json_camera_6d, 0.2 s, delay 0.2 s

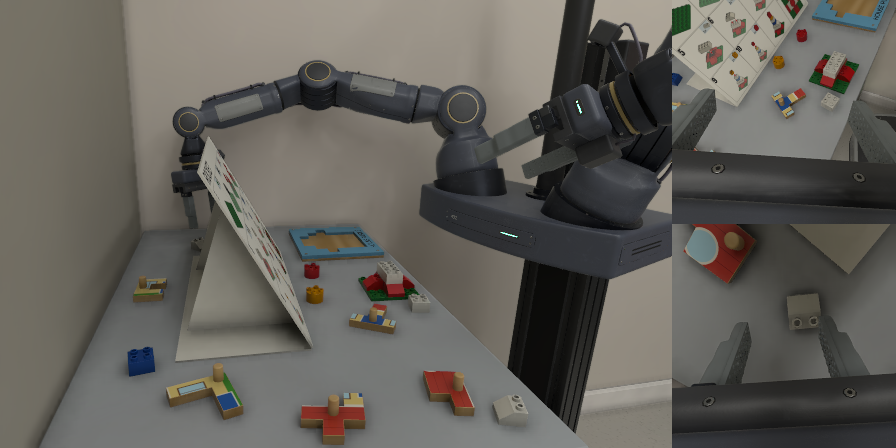R -307 -9 1079, 11 98 18, -57 21 -79, 56. L 222 -80 584, -65 33 68, 74 9 67, 110. Base. Camera 367, 4 -96 -28
{"right": {"position": [-0.307, -0.009, 1.079], "rotation": [0.812, 0.021, -0.583, -0.574, 0.210, -0.791], "gripper": 0.056}, "left": {"position": [0.222, -0.080, 0.584], "rotation": [-0.162, -0.940, 0.300, 0.740, 0.085, 0.667], "gripper": 0.110}, "base": [0.000, 0.000, 0.000]}

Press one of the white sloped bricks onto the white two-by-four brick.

{"right": {"position": [-0.309, -0.005, 1.075], "rotation": [0.818, 0.023, -0.575, -0.567, 0.204, -0.798], "gripper": 0.056}, "left": {"position": [0.222, -0.080, 0.584], "rotation": [-0.161, -0.940, 0.300, 0.740, 0.086, 0.667], "gripper": 0.110}, "base": [0.000, 0.000, 0.000]}
